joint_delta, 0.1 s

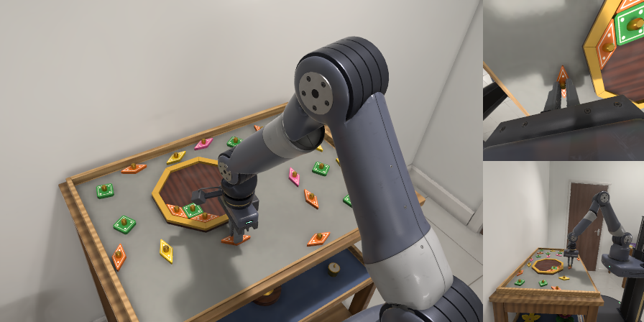R joints -9 45 96 0 39 -75, 479 64 29, 0 0 -100, 99 -11 0, 12. Torso joints 502. Base. Camera -41 414 831, 61 -41 -67, -53 -85 4

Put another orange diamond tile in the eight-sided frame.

R500499499500502500496 B500500500
